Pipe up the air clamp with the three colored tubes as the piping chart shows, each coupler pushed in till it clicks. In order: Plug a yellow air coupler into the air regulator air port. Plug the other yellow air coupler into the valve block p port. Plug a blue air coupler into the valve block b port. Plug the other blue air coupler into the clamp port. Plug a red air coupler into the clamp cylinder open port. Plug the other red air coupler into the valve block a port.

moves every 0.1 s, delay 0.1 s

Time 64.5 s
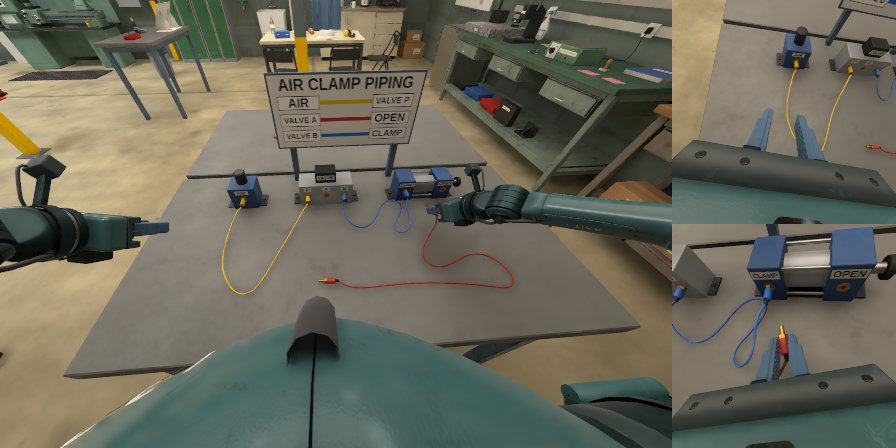C548 R576616367477572566594500533013e628544276 L415581321507571570599500489032e369533221 E496548

R542504531500520500500
R526506531500513500500
R511507527500506500500
R502506519500502500500
R499503511
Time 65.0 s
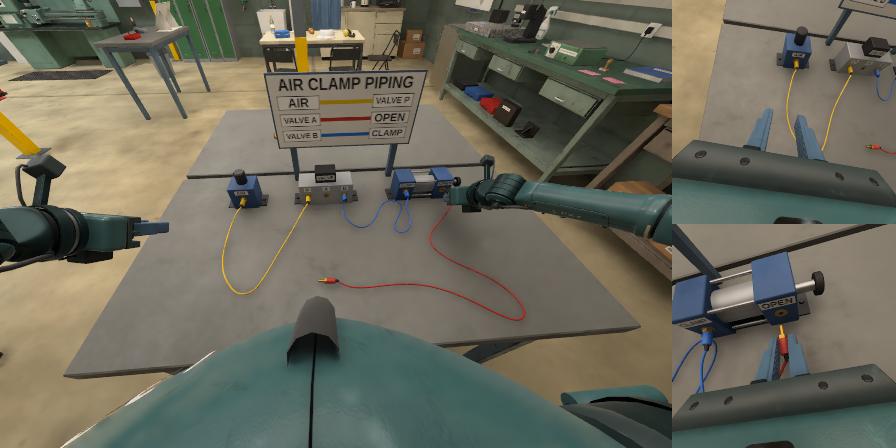C548 R592619382494572569600500508013e625547281 L415581321507571570599500489032e369533221 E496548

R499501505
R499501502
hold
hold
hold
R500499501e498496504
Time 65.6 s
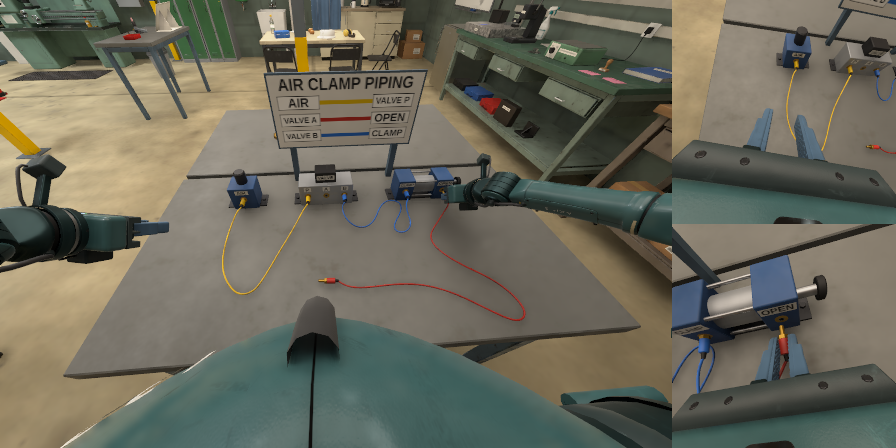C548 R592620384494572569600500508013e623548284 L415581321507571570599500489032e369533221 E496548

R500499503499501500500
R501499505498501500500
R501501505
R500500506499500500500
R499500506
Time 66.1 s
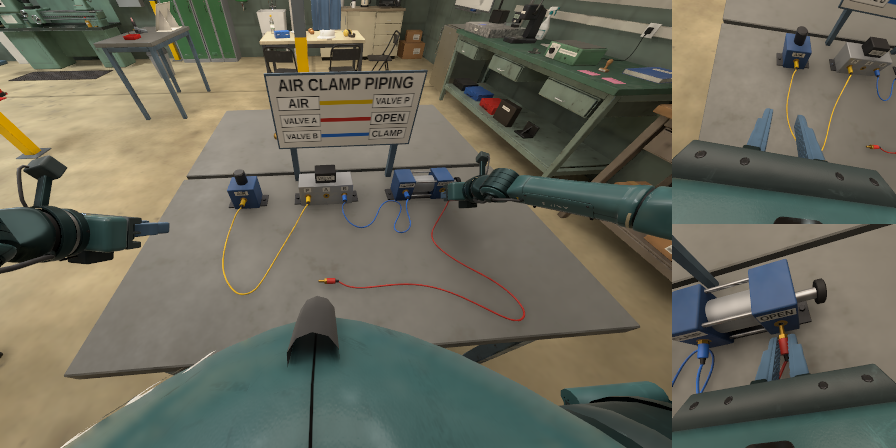C548 R592620386495573568600500507013e621546286 L415582321507571570599500489032e369533221 E496548

R500499506
R500500506
R499500506
R499500507
R499500508
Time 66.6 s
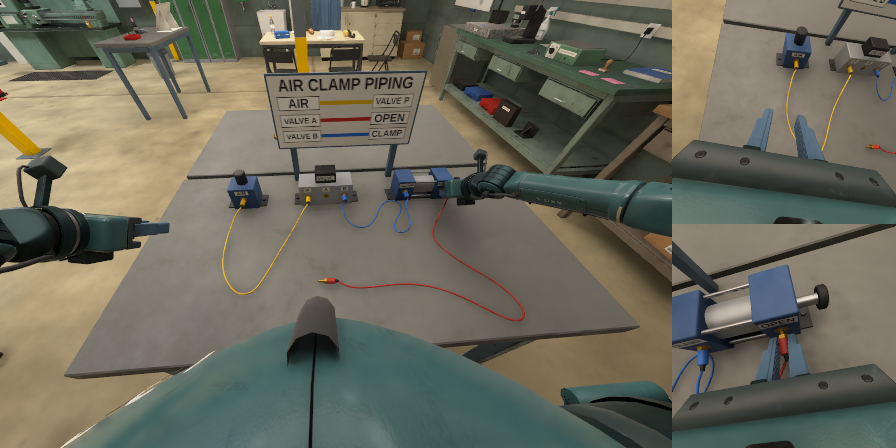C548 R592620389495574568600500507013e619547288 L415582321507571570599500489032e369533222 E496548

R499500508
R499500509
R499500511
R499500510
R499500508
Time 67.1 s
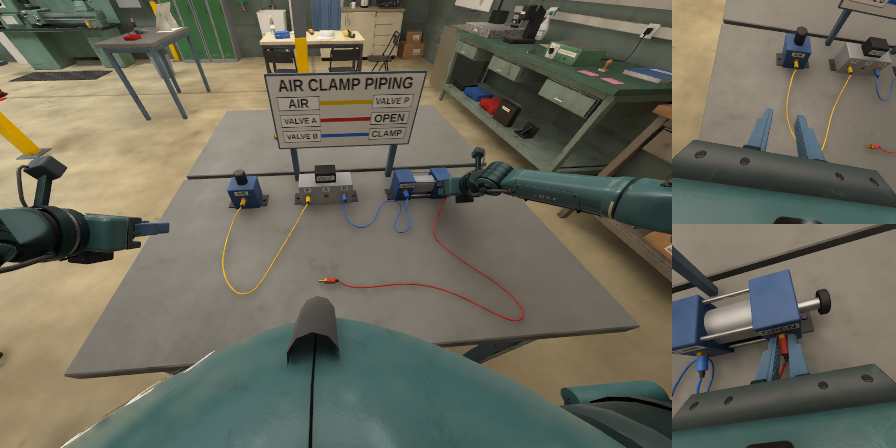C548 R592620391495574567600500507013e618547291 L415581321507571570599500489032e369533222 E496548

R499500506
R499500504
R500500502
R500500500501500500500
R499500499
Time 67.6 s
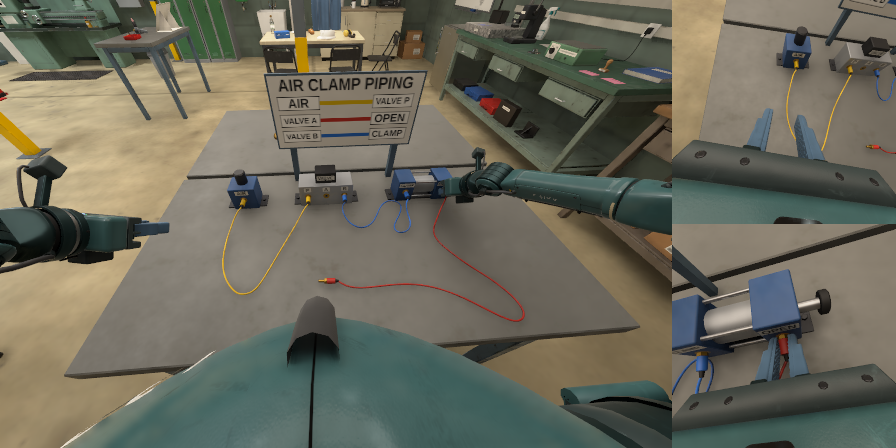C548 R592620391495574567600500507013e618547290 L415582321507571570599500489032e369533222 E496548

hold
hold
hold
R499500499500500500519
hold
hold
